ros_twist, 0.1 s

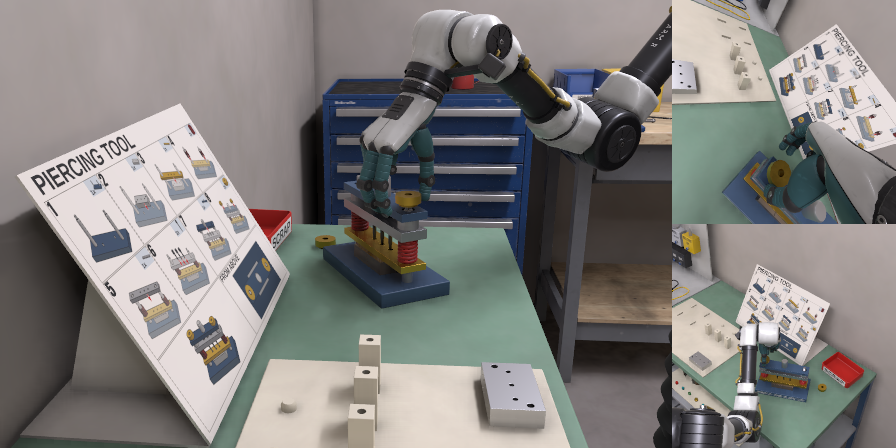R 556 -302 1005, -10 -1 -99, 99 2 -10, 54, tips 19 13 124, 23 82 125, 6 81 125, -10 40 66, -22 39 60. Base. Camera 1125 380 1263, -53 -79 -31, -83 56 -2

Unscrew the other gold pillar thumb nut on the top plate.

twist: {linear: {x: -0.036, y: -0.003, z: 0.012}, angular: {x: 0.02, y: -0.22, z: -0.49}}
gripper: {position: 0.055}
thumb: {thumb_x: 0.000, thumb_y: 0.000, thumb_z: 0.000}
index: {index_x: 0.000, index_y: 0.000, index_z: 0.000}
middle: {middle_x: 0.000, middle_y: 0.000, middle_z: 0.000}
ring: {ring_x: 0.000, ring_y: 0.000, ring_z: 0.000}
little: {little_x: 0.000, little_y: 0.000, little_z: 0.000}
cmd_vel: {linear: {x: -0.001, y: -0.004}, angular: {z: 0.00}}
